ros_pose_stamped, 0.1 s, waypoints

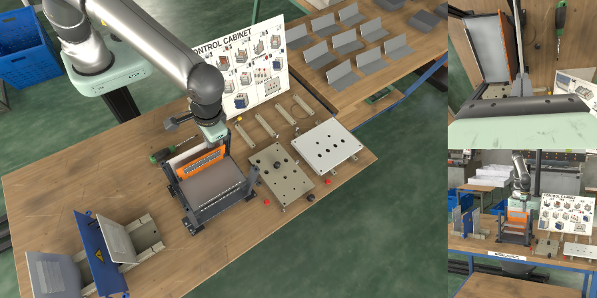R 648 196 207, 0 0 -100, -100 -2 0, 1. Base. Camera 933 60 750, -40 26 -88, 52 86 2
pose: {position: {x: 0.6476, y: 0.1957, z: 0.2073}, orientation: {x: 0.713, y: -0.702, z: 0.000, w: 0.001}}
gripper: {position: 0.0013}
base: {forward: 0.0000, left: 0.0000, turn_left: 0.000}

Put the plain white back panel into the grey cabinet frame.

pose: {position: {x: 0.6478, y: 0.1956, z: 0.2059}, orientation: {x: 0.711, y: -0.703, z: 0.000, w: -0.001}}
gripper: {position: 0.0001}
base: {forward: -0.0001, left: 0.0000, turn_left: 0.000}
